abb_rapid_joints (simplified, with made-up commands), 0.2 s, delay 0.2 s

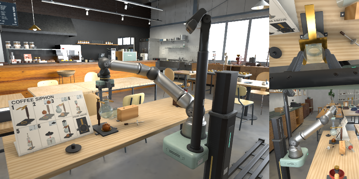R joints -7 56 89 73 -58 99 81, 433 417 232, 0 -1 -100, 0 -100 1, 55. Torso joints 378. Base. Camera -537 963 525, 76 -62 -21, -63 -78 1
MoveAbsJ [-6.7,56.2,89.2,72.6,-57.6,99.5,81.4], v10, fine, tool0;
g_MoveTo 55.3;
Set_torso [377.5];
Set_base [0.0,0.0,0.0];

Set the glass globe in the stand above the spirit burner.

MoveAbsJ [-6.7,56.5,88.8,72.6,-57.8,99.0,81.1], v10, fine, tool0;
g_MoveTo 45.9;
Set_base [0.0,-0.2,0.0];
